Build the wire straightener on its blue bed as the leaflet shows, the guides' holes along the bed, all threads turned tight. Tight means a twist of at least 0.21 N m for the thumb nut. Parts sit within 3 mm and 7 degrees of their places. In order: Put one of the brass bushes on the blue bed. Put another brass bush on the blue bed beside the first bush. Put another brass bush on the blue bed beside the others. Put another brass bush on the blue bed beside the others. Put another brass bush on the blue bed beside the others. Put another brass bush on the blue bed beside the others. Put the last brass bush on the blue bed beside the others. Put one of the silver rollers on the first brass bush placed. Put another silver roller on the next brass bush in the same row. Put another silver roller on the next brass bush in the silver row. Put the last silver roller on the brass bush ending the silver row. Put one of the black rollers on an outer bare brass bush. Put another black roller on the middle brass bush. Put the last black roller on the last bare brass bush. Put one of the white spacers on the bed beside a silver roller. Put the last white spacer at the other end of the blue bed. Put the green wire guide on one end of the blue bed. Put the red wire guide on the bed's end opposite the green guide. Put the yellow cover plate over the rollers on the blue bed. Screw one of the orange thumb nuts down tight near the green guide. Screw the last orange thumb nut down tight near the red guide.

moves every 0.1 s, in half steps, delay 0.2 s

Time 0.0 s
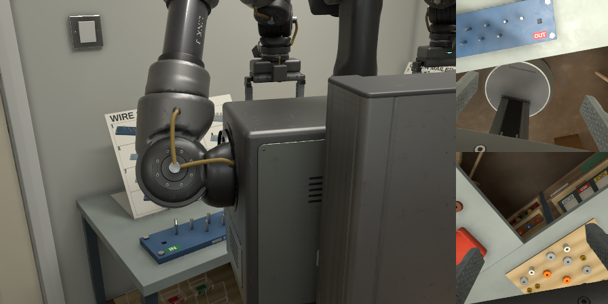C520 R632568520500600500402500481110e656495461 L526571499500600500598500519110e489483442

hold
R500496500 L500496500
R500486500e500486500 L500486500e500486500
R500472500e500472500 L500472500e500470500
R498458499e500458500 L498458499e500458500
R498448499e497452497 L500448497e500454497
R500444500e494450498 L500444500e501452496
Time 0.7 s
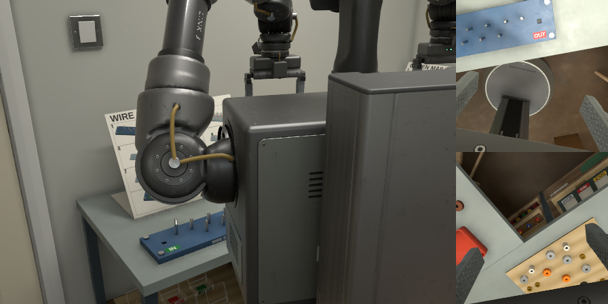C520 R632564520500600500402500481110e656490461 L526567499500600500598500519110e489478441

R500448500e498452499 L500450500e501454498
R500456500e502456501 L500456500e500456500
R500456500e500456500 L500456500e500456500
R500454500e500456500 L500454500e500456500
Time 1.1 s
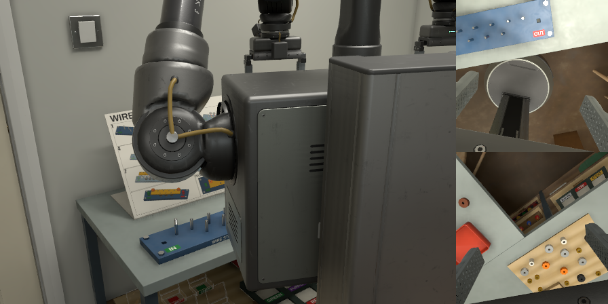C520 R632553520500600500402500481110e655480461 L526556499500600500598500519110e489468441

R498454499e500456500 L498456499e500456500
R498458499e502458501 L498458499e499456502
R500458500e500456500 L500456500e500456500
R500458500e500456500 L500458500e500458500
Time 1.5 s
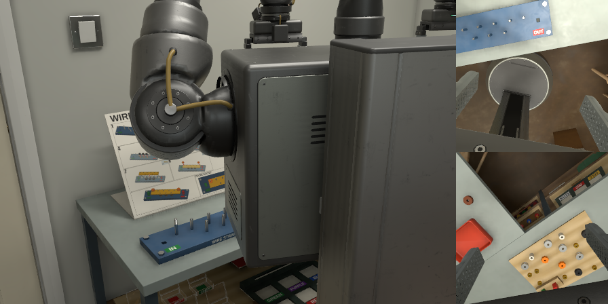C520 R632544520500600500402500481110e655471461 L526547499500600500598500519110e489459441

R500458500e500456500 L500458500e500458500
R498462499e504460501 L498464499e500458503
R500472500e507466504 L500472500e499462507
R500486500
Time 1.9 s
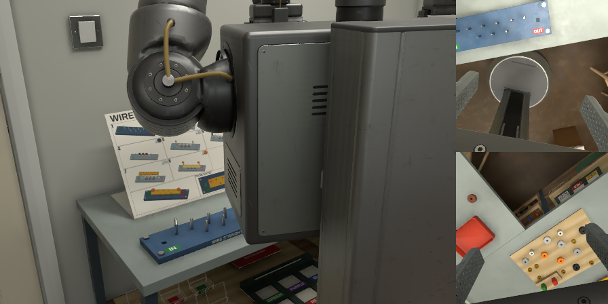C520 R632535520500600500402500481110e655462461 L526538499500600500598500519110e489450441

hold
L500500500
hold
hold
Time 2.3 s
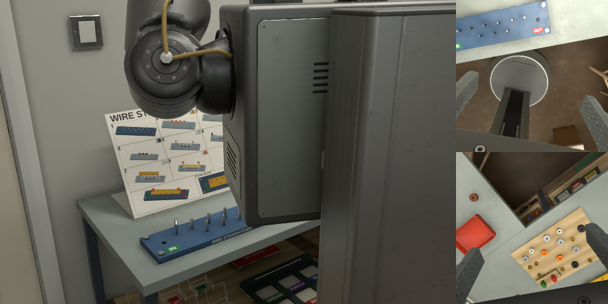C520 R632533520500600500402500481110e656460462 L526536499500600500598500519110e489448442

hold
B500500501
B500500505
R500500500 L500500500 B500500510
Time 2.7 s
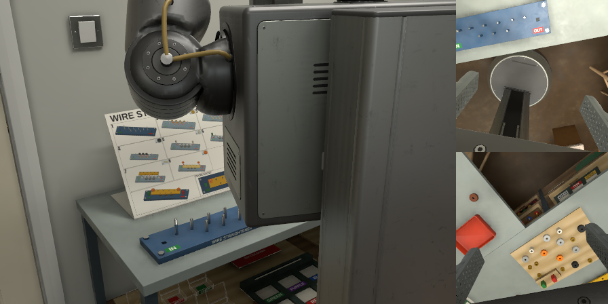C520 R632533520500600500402500481110e656460462 L526536499500600500598500519110e488448442

B500500517
B500500523
R497498500 B500500529
B500500534
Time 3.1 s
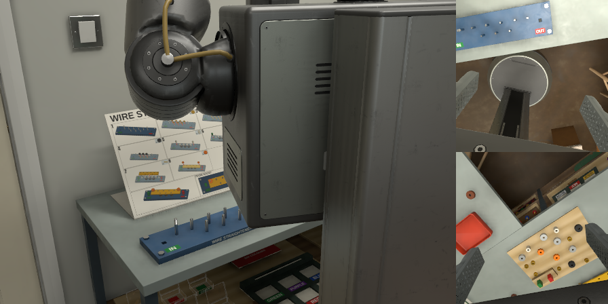C520 R627533523500600500402500478110e652460466 L523536498500600500598500522110e486448439

R497500500 L497500500 B500500539
R497500500 B500500544
B500500549
B500500554
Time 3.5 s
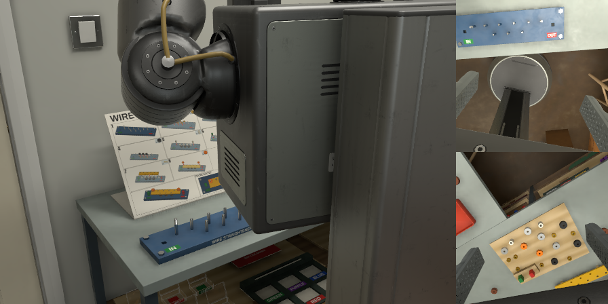C520 R612533531500600500405500468110e642460478 L511536495500600500595500532110e480448431

B500500558
B500500563
R498498499 L498498499 B500500567
B500500570
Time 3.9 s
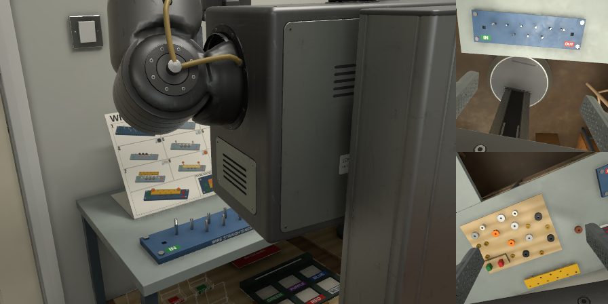C520 R587533540500600500412500452110e625460493 L493536487500600500588500548110e474448419

B500500574
R498500499 L500500497 B500500578
B500500579
B500500581
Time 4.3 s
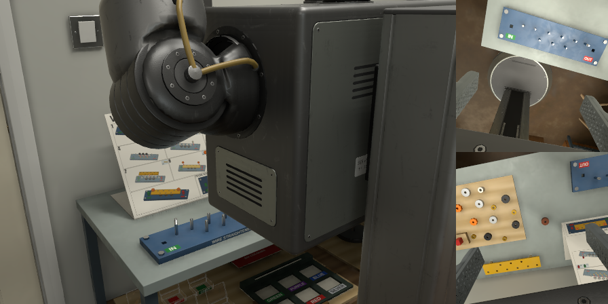C520 R553533545500600500424500435110e600460507 L473536473500600500576500565110e468448402

B500500584
B500500585
B500500586
B500500587
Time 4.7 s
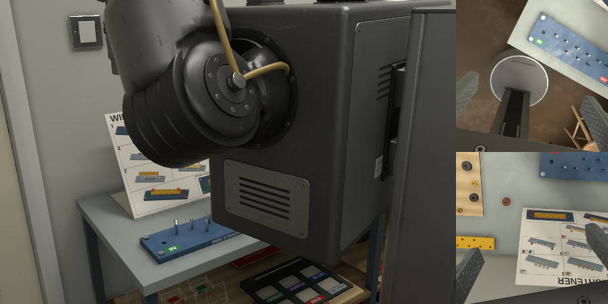C520 R514533541500600500442500418110e568460517 L454536452500600500558500582110e467448382

B500500587
B500500587
B500500587
B500500586
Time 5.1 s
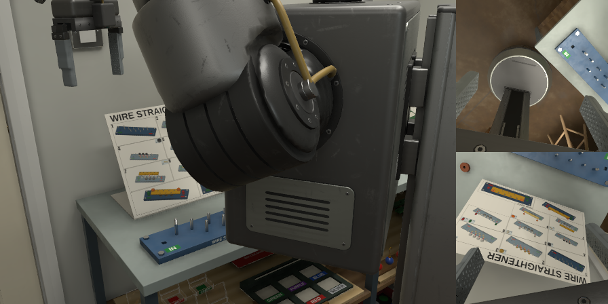C520 R476533528500600500465500406110e534460518 L440536426500600500535500594110e470448362

B500500585
B500500583
B500500581
B500500578
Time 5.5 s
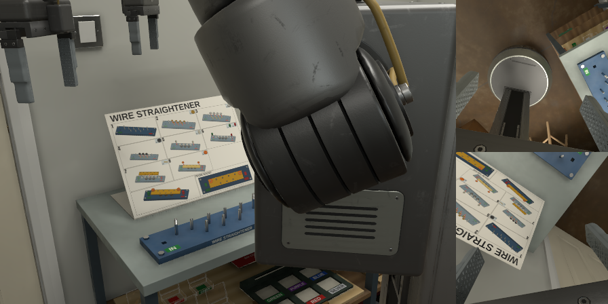C520 R442533505500600500490500400110e501460510 L433536398500600500510500600110e479448343

B500500575
B500500572
B500500569
B500500564
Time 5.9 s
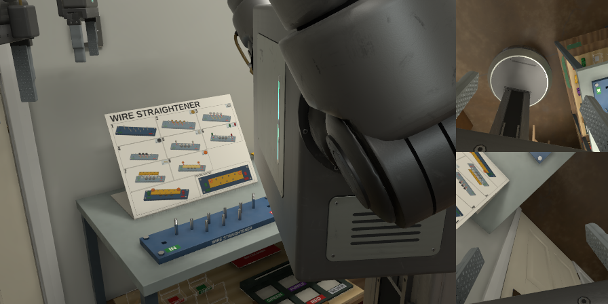C520 R418533478500600500513500401110e475460496 L434536371500600500487500599110e491448329

B500500560
B500500555
B500500551
R502498501 B500500545
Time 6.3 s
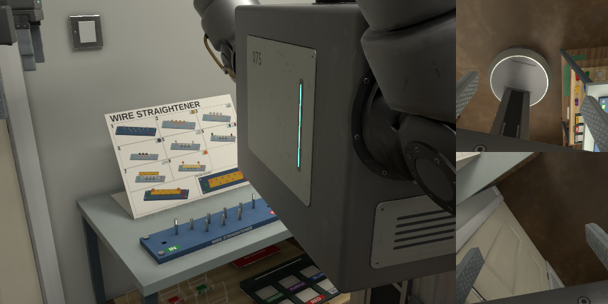C520 R403533451500600500532500405110e456460481 L439536350500600500468500595110e502448319

B500500540
R500500503 B500500536
B500500530
L499500502 B500500524
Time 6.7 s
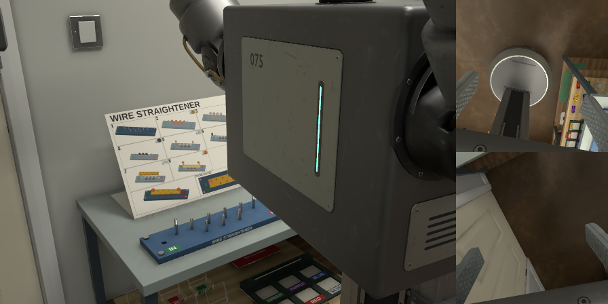C520 R396532432500600500544500410110e445460469 L445536336500600500456500590110e511448314

R502500501 B500500519
B500500513
R502500504 L500500503 B500500507
B497500502
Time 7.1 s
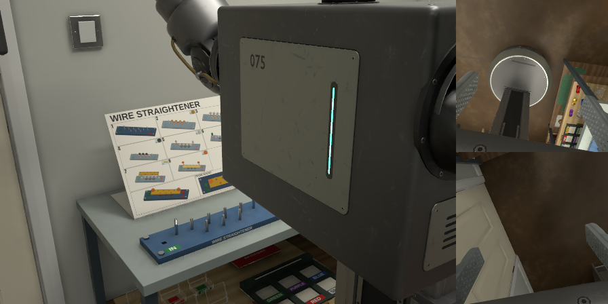C520 R393533422500600500550500413110e440460463 L448536329500600500450500587110e515448312

B489500500
R502498501 B478500499
B466500499
B456500500
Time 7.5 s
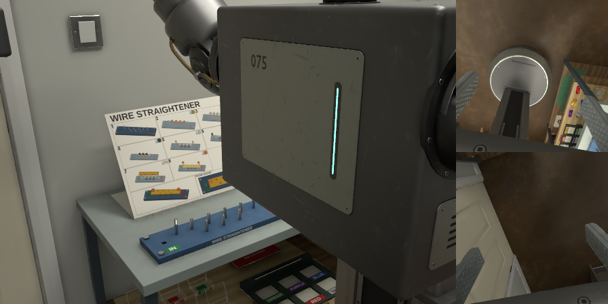C520 R394533422500600500551500414110e444460466 L450536330501600500449500586110e519448315

B448500500
L506496502 B441500500
B436500500
B435500500
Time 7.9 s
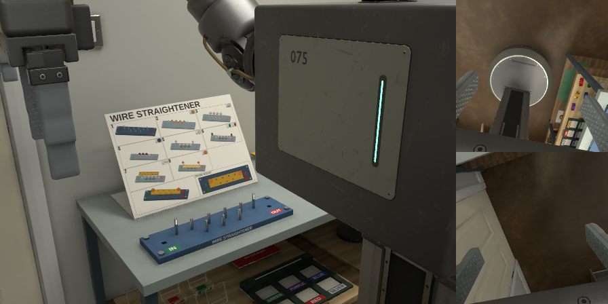C520 R412533432500600500551500414110e463460477 L468536340500600500449500586110e538448326

B435500500
B436500500
B440500501
B447500501
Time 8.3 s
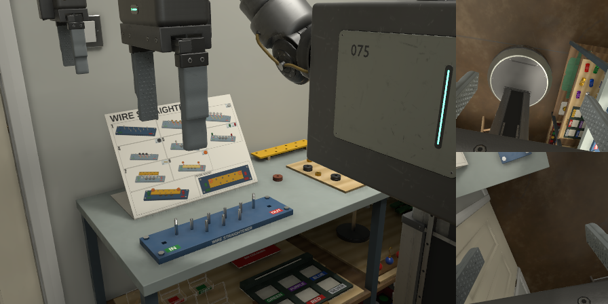C520 R437533447500600500551500414110e487460491 L492536355500600500449500586110e562448340

B455500500
B466500500
B477500500
B489500500
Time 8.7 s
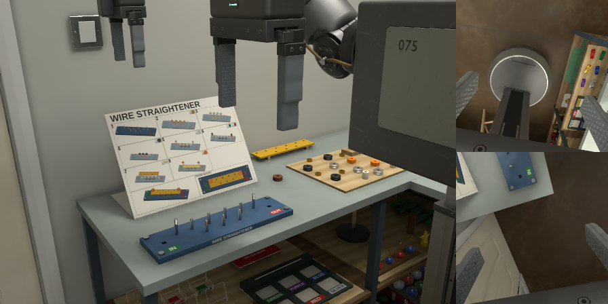C520 R456532458500600500551500414110e504460501 L512535366500600500449500586110e579448350

B497500495
B501500485
B501500471
R502500507 B500500457
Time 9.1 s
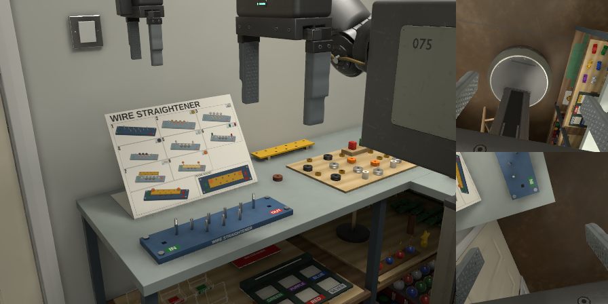C520 R459533461500600500550500413110e507460504 L514536368500600500450500587110e580448352

L504498508 B500500445
L502498507 B500500436
B500500430
R498500499 L498500499 B500500426
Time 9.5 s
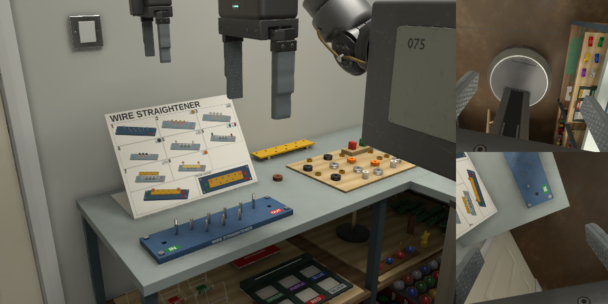C520 R466533482500600500538500407110e521460519 L507536383500600500462500593110e569448358

B500500425
R503498500 B500500425
B500500430
B500500436
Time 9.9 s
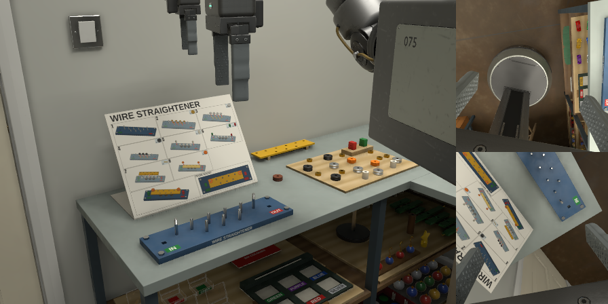C520 R481533513500600500516500401110e544460538 L500536407500600500484500599110e555448369

B500500446
B500500456
B500500469
R498498496 B500500482
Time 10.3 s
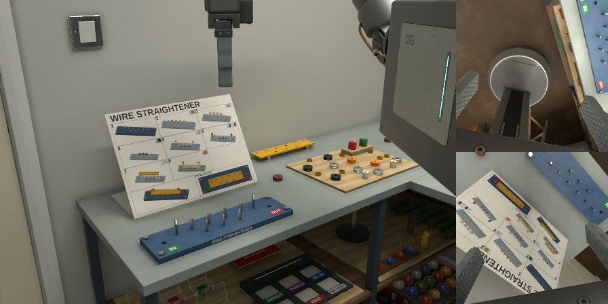C520 R500533536500600500498500400110e564460548 L499536428500600500502500600110e547448380

L498500496
R497500495 L500500494
hold
hold
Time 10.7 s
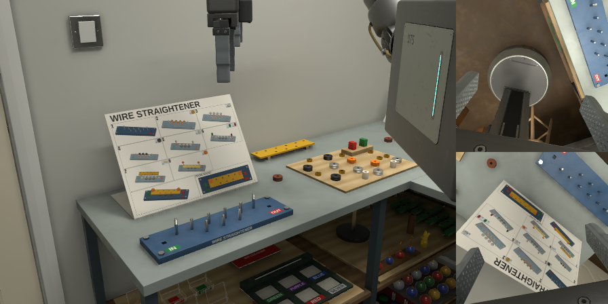C520 R505533541500600500494500400110e568460549 L499536433500600500506500600110e545448382

hold
hold
hold
R502500504
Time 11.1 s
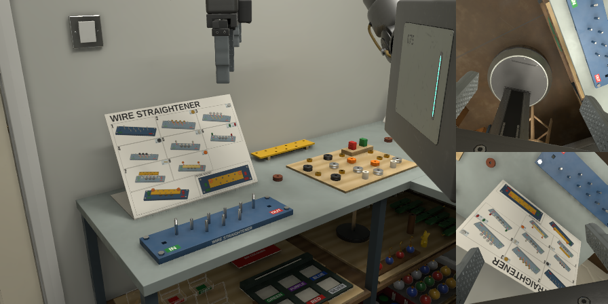C520 R505533540500600500494500400110e567460549 L499536433500600500506500600110e545448382

R508500512502498501500
R515502526502496501500
R522504536503494500500e525496508
R528508547503492500500e530494507
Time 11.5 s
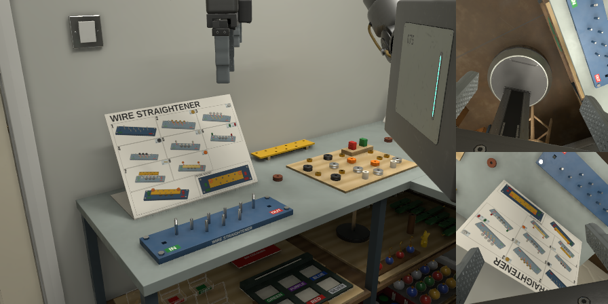C520 R506533542500600501495501400110e569460550 L499536432500600500506500600110e545448382

R537510555503490500500e538496514
R546514563503488500500e546502520
R554516569503488500500e552502523
R563524571501486498500e556506524
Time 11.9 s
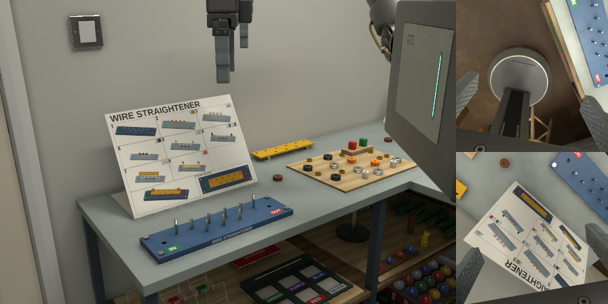C520 R512535552500600502501502400110e577460553 L499536433500600500506500600110e545448382

R570530572501484498500e559510526
R578540571500480497500e563514527
R585546567497478497500e568518528
R592556559494476495500e568524528
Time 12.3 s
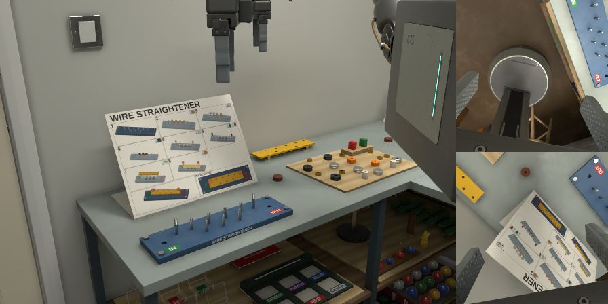C520 R525540567500600503512503401110e590462559 L499536433500600500506500600110e545448382

R596566550491474495500e569530530
R598576538490472497500e569536530
R597582524486470498500e569542530
R593588513484470500500e565546529
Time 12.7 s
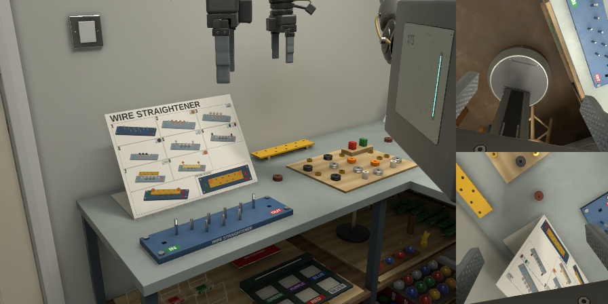C520 R544552578502600497529497404110e604468565 L499536433500600500506500600110e545448382

R589592507486468501500e561550528
R582594502487468502500e557556525
R574594499492472504500e554558522
R567594501498476506500e551560520
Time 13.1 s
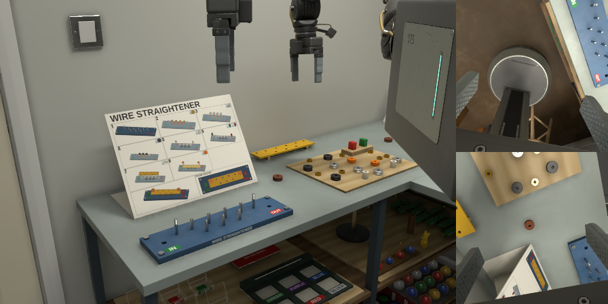C520 R563571581503599487550488414110e617479571 L499536433500600500506500600110e545448382

R560592503503476505500e547558519
R553590505506478505500e541560516
R544586503509480505500e535560514
R537582500510482503500e531560513
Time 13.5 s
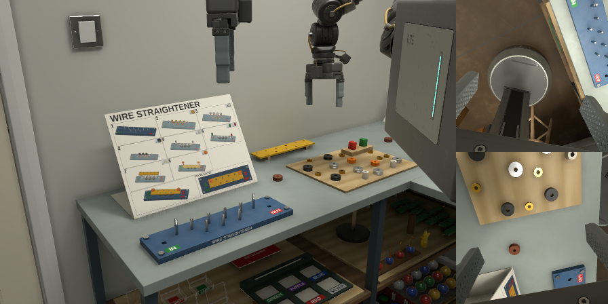C520 R576590581501599486565489425110e627491574 L499536433500600500506500600110e545448382

R531576495509480502500e527556512
R525570492509480502500e518550510
R522562490509482502500e515548507
R517554489507484501500e512544507
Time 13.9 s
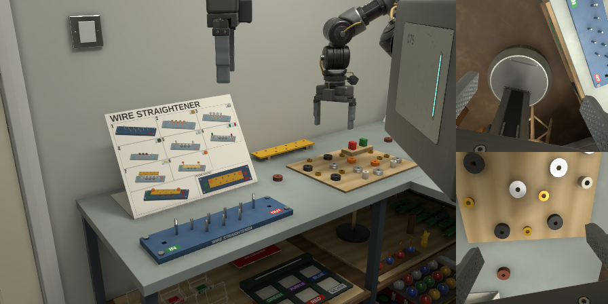C520 R583607581500600492575495434110e632503577 L499536433500600500506500600110e545448382

R513548488507484501500e508540506
R510540488506484500500e503534505
R507534488504486501500e505528504
R503526490503490500500e502522504
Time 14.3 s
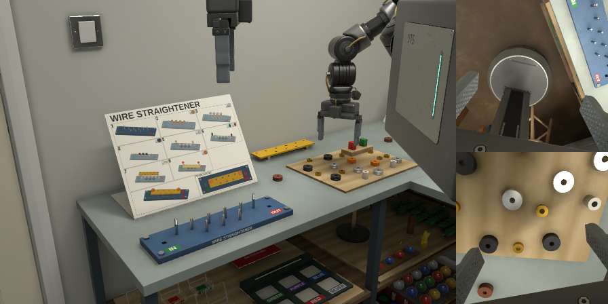C520 R586618579500600497583499444110e634511578 L499536433500600500506500600110e545448382

R504518493503492500500e500516503
R504512495e502512501
hold
R501502498
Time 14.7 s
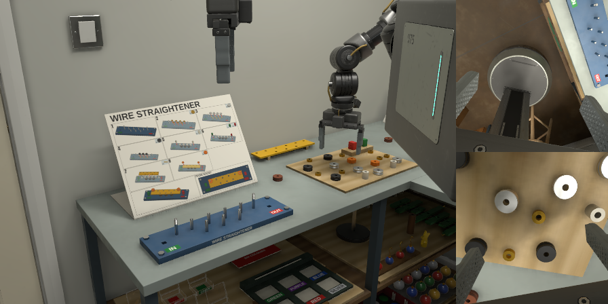C520 R587623577500600499587500450110e635515579 L499536433500600500506500600110e545447382

hold
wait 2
R500506500500500500460 L500500487500494500500
R503512500502498501460 L498500472500486500500
R504518498502498501460 L496500452500474500500
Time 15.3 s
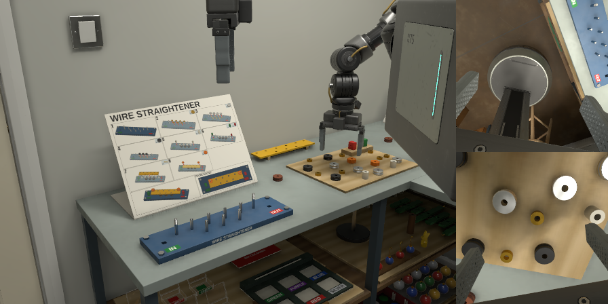C520 R587624577500600500586500450110e634515579 L499536433500600500506500600110e545447381

R504518498500500500460 L498500438500466500500e488498443
R504518498500500500460 L497498432500464500500e483502430
R504518498501500498460 L496500431500464500500e478508427
R504518498501500498471 L496500434500464500500e477510428
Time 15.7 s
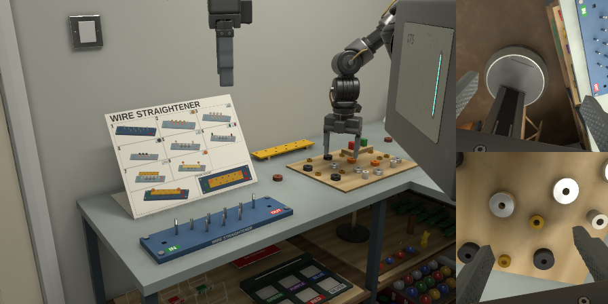C520 R588627577500600500587500450070e633516579 L499536423500600500487500599110e543447371

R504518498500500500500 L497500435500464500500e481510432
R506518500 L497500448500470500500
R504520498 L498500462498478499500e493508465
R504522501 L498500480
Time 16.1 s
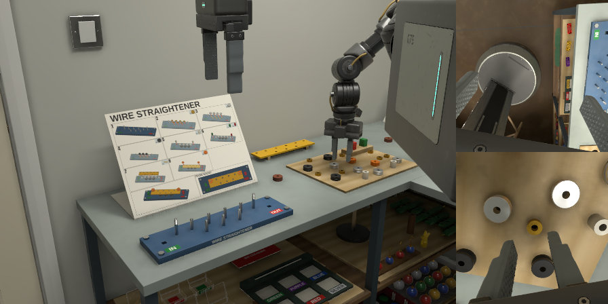C520 R589631576500600500587500450034e632518580 L498536409500600501463499593110e540449357

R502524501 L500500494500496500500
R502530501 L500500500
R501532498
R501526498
